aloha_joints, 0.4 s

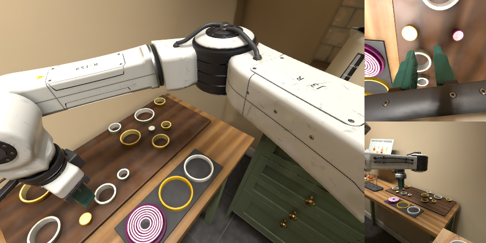R joints 20 89 -95 90 -94 89 -45, 782 209 69, 3 -8 -100, 90 44 -1, 29. Torso joints 384. Base. Camera 507 143 459, 56 -45 -69, -63 -78 0
[0.347, 1.555, -1.658, 1.577, -1.640, 1.550, -0.790, 0.30, 0.384, 0.000, 0.000, 0.000]

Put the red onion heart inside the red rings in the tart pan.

[0.263, 1.511, -1.637, 1.342, -1.618, 1.499, -0.941, 0.30, 0.384, 0.000, 0.000, 0.000]
